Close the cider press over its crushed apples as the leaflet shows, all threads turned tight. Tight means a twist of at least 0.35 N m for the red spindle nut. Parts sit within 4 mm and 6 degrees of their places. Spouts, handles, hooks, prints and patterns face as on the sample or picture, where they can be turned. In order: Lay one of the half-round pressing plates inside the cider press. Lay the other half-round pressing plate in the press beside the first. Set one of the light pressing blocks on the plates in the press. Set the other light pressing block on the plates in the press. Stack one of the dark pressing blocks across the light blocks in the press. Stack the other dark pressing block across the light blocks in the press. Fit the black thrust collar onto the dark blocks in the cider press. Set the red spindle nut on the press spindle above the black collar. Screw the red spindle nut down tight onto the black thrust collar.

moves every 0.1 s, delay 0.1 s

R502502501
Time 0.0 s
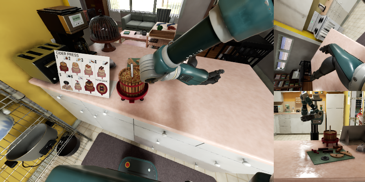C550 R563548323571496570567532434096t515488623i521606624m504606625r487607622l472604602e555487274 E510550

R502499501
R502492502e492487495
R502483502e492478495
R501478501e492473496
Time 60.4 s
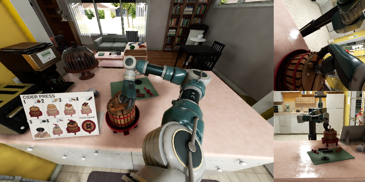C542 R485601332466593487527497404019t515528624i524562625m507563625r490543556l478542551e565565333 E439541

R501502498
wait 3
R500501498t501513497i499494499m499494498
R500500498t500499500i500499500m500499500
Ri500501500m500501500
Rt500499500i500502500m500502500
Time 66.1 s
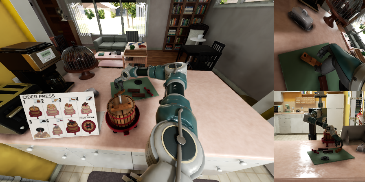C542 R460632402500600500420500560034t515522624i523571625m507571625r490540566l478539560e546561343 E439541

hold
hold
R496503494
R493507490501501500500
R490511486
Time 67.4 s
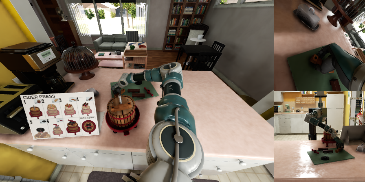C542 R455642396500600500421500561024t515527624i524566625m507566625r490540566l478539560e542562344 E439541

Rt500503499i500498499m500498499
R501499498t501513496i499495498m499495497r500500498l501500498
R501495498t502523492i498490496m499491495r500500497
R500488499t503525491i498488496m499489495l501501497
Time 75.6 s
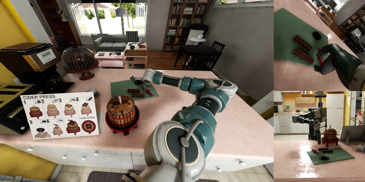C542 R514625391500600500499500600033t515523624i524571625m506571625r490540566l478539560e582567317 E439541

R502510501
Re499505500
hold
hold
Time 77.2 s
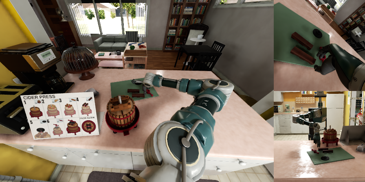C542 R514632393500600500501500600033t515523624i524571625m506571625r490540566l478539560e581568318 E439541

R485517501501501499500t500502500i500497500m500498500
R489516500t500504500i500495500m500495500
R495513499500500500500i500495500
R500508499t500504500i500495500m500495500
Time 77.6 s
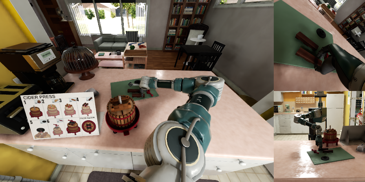C542 R509638394500600500501500600028t515525624i524567625m506568625r490540566l478539560e576567323 E439541

Rt500503500i500495500m500495500
Rt500503500i500495500m500495500
Rt500499500i500499500m501500500
Rt501510497i499496498m500497498r500500499l501500499
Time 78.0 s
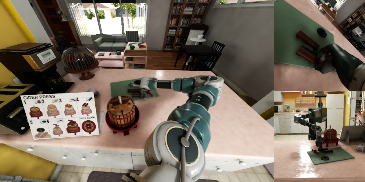C542 R509640394500600500501500600022t515526624i524563626m506564626r490540566l478539560e576567324 E439541

Rt502520494i499492497m500493496r500500497l501500497
R500499499t503526491i498488496m499489495
R500495499r500500497
R499489499i498487496m499489496r500500497l501500498
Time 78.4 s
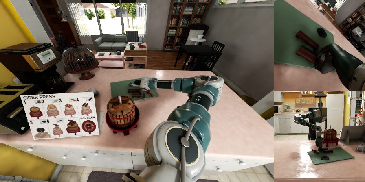C542 R509639394500600500501500600020t515529624i524563625m507564625r490540563l479539557e576567324 E439541

R499482498l501500498
R500478499r500500497l500500498
R500480499t502523492r500500497l500500498
R500486499
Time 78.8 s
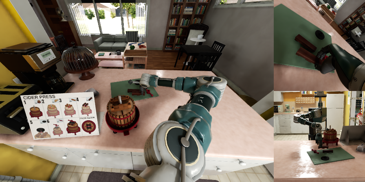C542 R509632394500600500501500600019t515529624i524563625m506564625r490540560l479539555e577567323 E439541

R500493499r500501497l500501498
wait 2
Rr499501499l500501499
R499499498
R499495498500498500500e503504497
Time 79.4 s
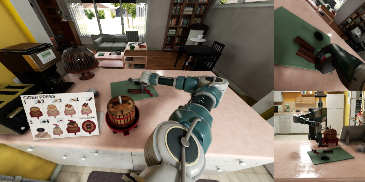C542 R509629394500600500501500600019t515529624i524563625m506564625r490541557l479540552e578566322 E439541

R499489497500494500500r500502499l500501499
R499481497500489500500
R497474496501486500500
R496469494501483500500
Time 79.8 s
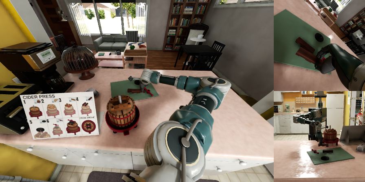C542 R509624393500600500493500600019t515529624i524563625m506564625r490543556l478542551e579567320 E439541

R495468491500481500500
R494469489499480501500e506504492
R492473486500480501500e505505493
R490476483500480501500e503505495
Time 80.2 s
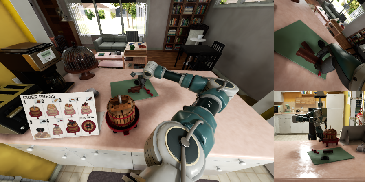C542 R507612391500600500468500595019t515529624i524563625m506564625r490543556l478542551e582567317 E439541

R488479480500480500500
R487479479500480500500
R487480478500480500500
R487481478500480501500
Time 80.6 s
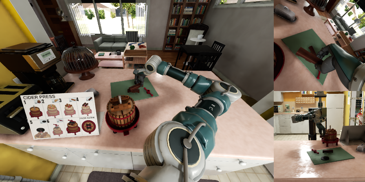C542 R503602384500600501443499582019t515529624i524563625m506564625r490543556l478542551e584569315 E439541

R487482478500480501500
R487481478499480500500
R487481478499480500500e494504507
R487481479500480500500
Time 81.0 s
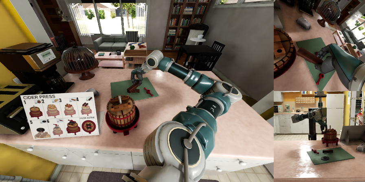C542 R498594375499600501422499563019t515529624i524563625m506564625r490543556l478542551e583569315 E439541

R487481479500480501500
R487481478499480501500
R487481477499480500500
R486481478500480500500
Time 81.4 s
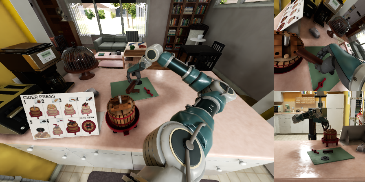C542 R493586366498600500408498538019t515529624i524563625m506564625r490543556l478542551e581569318 E439541

R486481478500481500500
R487481478499481501500
R487481478499480500500
R488481479499480500500
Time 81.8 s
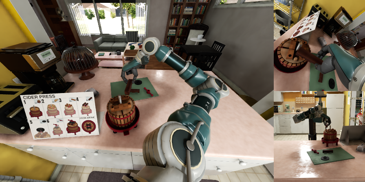C542 R488578358498600500401498512019t515529624i524563625m506564625r490543556l478542551e577568323 E439541

R487483478499480500500
R488491480500482501500
R489502482500485501500
R492517488500491500500e497503502
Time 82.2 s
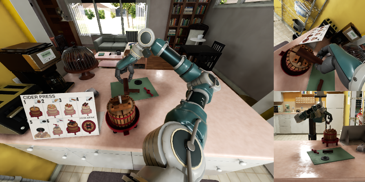C542 R483572349498600499401498484019t515529624i524563625m506564625r490543556l478542551e572565328 E439541

R495529493
R497535497
R498535498
R497528498
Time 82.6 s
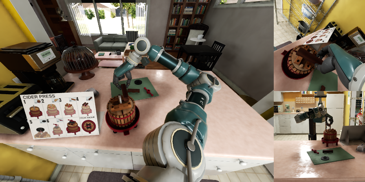C542 R480581346498600499403498476019t515529624i524563625m506564625r490543556l478542551e573566327 E439541

R498521498
R499512498
hold
hold
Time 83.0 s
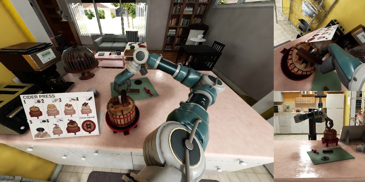C542 R479590346498600499403498476019t515529624i524563625m506564625r490543556l478542551e575566325 E439541

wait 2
R498504497499499500500
R497508496498499500500
R498509496
R499507498
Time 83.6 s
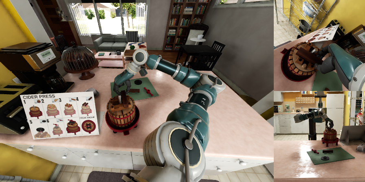C542 R479592346498600498403497476019t515529624i524563625m506564625r490543556l478542551e575566325 E439541

R500506498
R500506499
R500506499
R500506499
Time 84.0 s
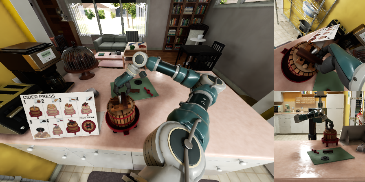C542 R478594345498600497403497475019t515529624i524563625m506564625r490543556l478542551e575566325 E439541

hold
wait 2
R500501498t501512497i499493498m500494498
R500500498t501500500i500499500m500499500
Rt500499500i500501500m500501500
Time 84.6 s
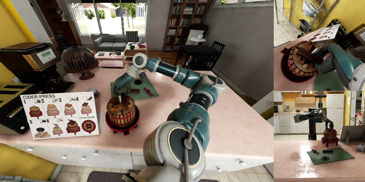C542 R478595346498600497403497476020t515529624i524563625m506564625r490543556l478542551e575566325 E439541

R500500499t500499500i500502500m500502500
Rt500499500i500502500m500503500
Ri500502500m500502500
R499499499
R499492499i500502500r500499502l500499501
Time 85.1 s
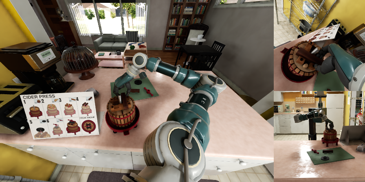C542 R478595346498600497403497476025t515526624i524566626m507567625r490543556l478542551e575566325 E439541

R499483499i500501500r500498504l501498503
R500470499r500499503l501498506
R501462502500502500500t500497500i500503500m500503500r500499506l500499504e491500508
R505467512500509500500m500504500l500499503e493501506
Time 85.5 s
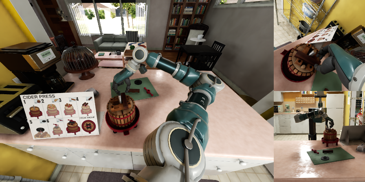C542 R478586346498600497403497476026t515526624i524568626m506567625r490541559l479540555e574565326 E439541

R509479522501516500500r500500504l500500502
R512492528501519499500r500500502
R513498529500520499500r500500502l501500502
R512502529500520499500
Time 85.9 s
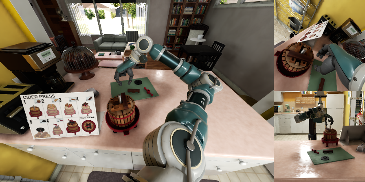C542 R482578355498600498400498497032t515523624i524570626m507571625r490541564l478540558e573566327 E439541

R511504529501520500500
R511506527501520500500r500499501l500500501
R511509526501520499500e504503496
R510512524501520499500
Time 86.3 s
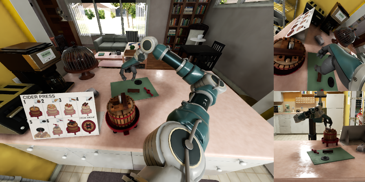C542 R487580367497600498403498525032t515523624i524570626m507571625r490540566l479539559e575566325 E439541

R509515523501520499500
R509519522501520499500
R509522521501520500500
R508524519501520500500
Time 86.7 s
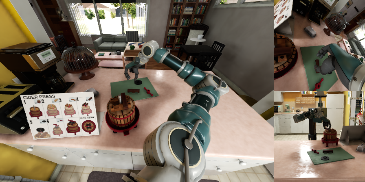C542 R491587377498600499414499551033t515523624i524570626m507571625r490540566l478539559e577566323 E439541

R508525519501520499500
R508525518500520499500e500499500
R508525519500520500500e499500501
R508525519501520500500e498500502
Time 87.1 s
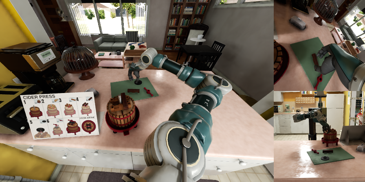C542 R494596386499600500432499573033t515523624i524570626m507571625r490540566l478539559e578566322 E439541

R508526519501520499500
R508526519501520499500
R507525519501520499500
R508525519500520499500
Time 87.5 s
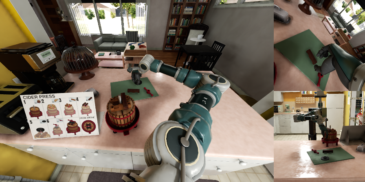C542 R497607394499600500455499589033t515523624i524570626m507571625r490540566l478539559e577565323 E439541

R508525519500520500500
R508525519501521500500
R508525519501520499500
R507527517500518499500
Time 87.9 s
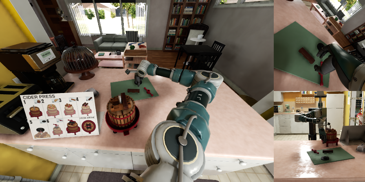C542 R500617402499600500482500598033t515523624i524570626m507571625r490540566l478539559e573563327 E439541

R506528515500516500500
R505525510501512500500
R503518506501508500500
R502510501
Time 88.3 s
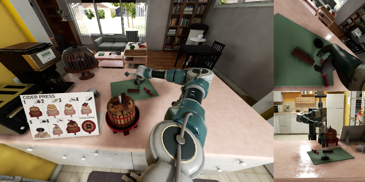C542 R503628408500600500502500600033t515523624i524570626m507571625r490540566l478539559e567562331 E439541

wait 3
R500500499
hold
R499501499
R497504498
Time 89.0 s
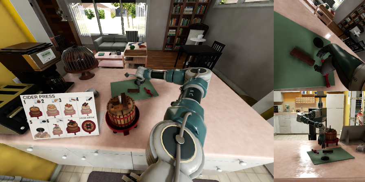C542 R503629409500600500504500600033t515523624i524570626m507571625r490540566l478539559e566562332 E439541

R495509498500501500500
R492513499
R490516499
R489515499
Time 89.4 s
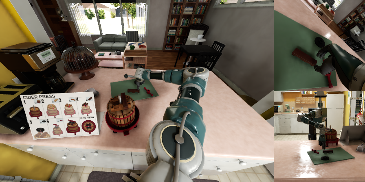C542 R501632409500600500505500600033t515523624i524570626m507571625r490540566l478539559e564562334 E439541

R490513499t500502501i500496500m500497500
R494510499t500504501i500494500m500495500
R498509498t500504500i500494500
Rt500506500i500494500m500495500
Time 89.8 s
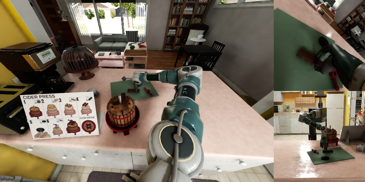C542 R497638409500600500505500600028t515525625i524567626m507569625r490540566l478539559e560562336 E439541

R501502498t500506500i500494500m500495500
Rt500500499i500499500m500495500
Rt501505498i499496498m500498499
R500500499t502516495i498491497m499495497r500501498l501500498
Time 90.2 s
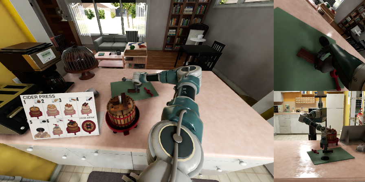C542 R497639409500600500505500600022t515527625i524564626m507564626r490540566l478539559e559562337 E439541

R500495499t503526492i498487496m499491496r500500497
R500488498t503528491i498487496m499489496l501500497
R500481498t503526491i498486495r500500497
R500477498m500489495r500500497l500500498
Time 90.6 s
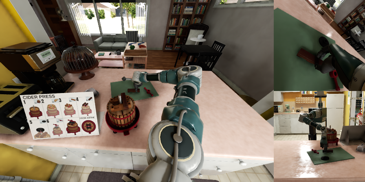C542 R497637409500600500505500600019t515529624i524563626m506564625r490540564l479539557e560562336 E439541

R500480499r500500497l500500498
R500486499t502525491r500500497l500500498
R500493499
Rr500501497l500501498
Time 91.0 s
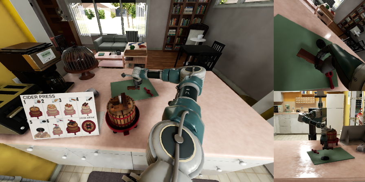C542 R497629409500600500505500600019t515529624i524563626m507564625r490540560l479539555e562561335 E439541

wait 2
Rt503525491r499501498l500501498
hold
R501500498
Rr500502499l500501499
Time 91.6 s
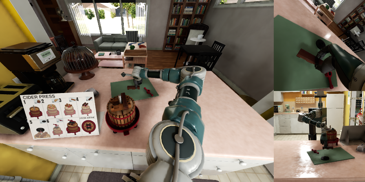C542 R497629409500600500505500600019t514529624i524563626m507564625r490541556l478541551e562561335 E439541

hold
hold
R499493495500498500500
R497485491500496500500
R495477486500491500500e511504492
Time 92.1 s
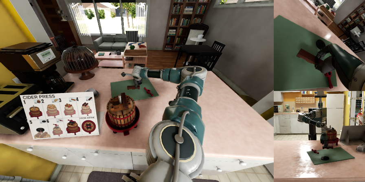C542 R497627408500600500503500600019t514529624i524563626m507564625r490543556l478542551e563561334 E439541

R492474482500486500500e512506490
R491473479500482500500
R489472478500481501500
R489472477500480500500
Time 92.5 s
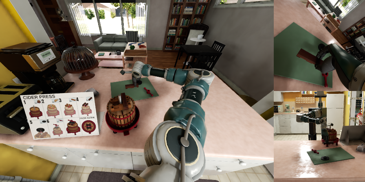C542 R494617401500600500483500599019t514529624i524563626m507564625r490543556l478542551e567563331 E439541

R489471477500480501500
R489472477500480501500
R489472478500480501500
R489471478500480500500
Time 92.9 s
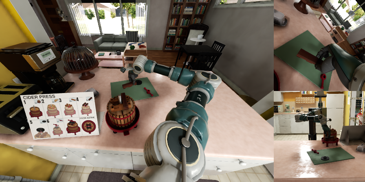C542 R489605393499600501456499590019t514529624i524563626m507564625r490543556l478542551e572564328 E439541

R489471477499480500500
R489472477499481500500t504525491
R489474478500481501500
R491477481500483501500e497505502
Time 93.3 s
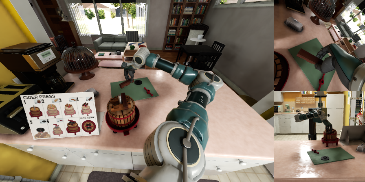C542 R485593384499600500433499575019t515529624i524563626m507564625r490543556l478542551e573564327 E439541

R493480484499486500500
R493482485499487500500
R492483483500486500500
R490482479500484501500
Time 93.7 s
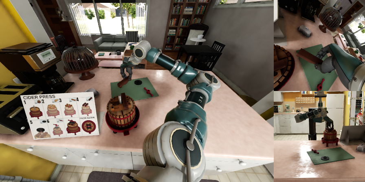C542 R482585377499600500419499559019t515529624i524563626m507564625r490543556l478542551e571566328 E439541

R488481475500482501500
R487483473499480500500
R487486471499480500500
R486490470499480500500
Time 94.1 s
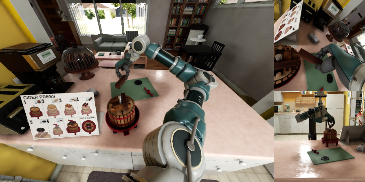C542 R477578368498600499407499536019t515529624i524563626m507564625r490543556l478542551e569565330 E439541

R486493468500480501500
R485496466500480501500
R485499465499480500500
R485500465499480500500
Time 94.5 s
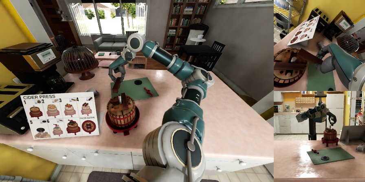C542 R471575355498600499400498509019t515529624i524563626m507564625r490543556l478542551e567563332 E439541

R486502466499481500500
R489509471500484501500
R493518478500488501500
R499527487499493500500
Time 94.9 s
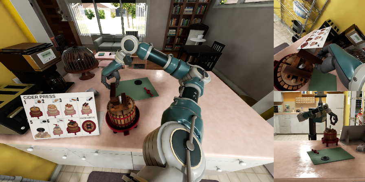C542 R466577343498600499401498484019t515529624i524563626m507564625r490543556l478542551e564562334 E439541

R503531495e509508493
R505528499
R504520499
R502511498
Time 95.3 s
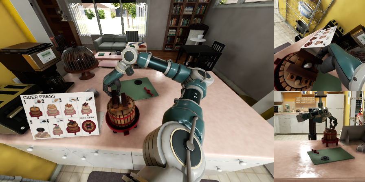C542 R466588341499600497402498480019t515529624i524563626m507564625r490543556l478542551e566563332 E439541

hold
R500501499
hold
hold
hold
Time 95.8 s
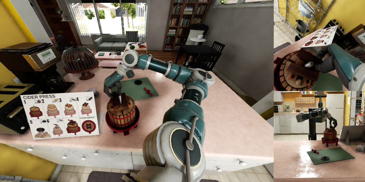C542 R467590341499600497402498480019t515529624i524563626m507564625r490543556l478542551e567564332 E439541

R500504498500499500500
R500507497500498499500
R500509497500498499500
R500508498
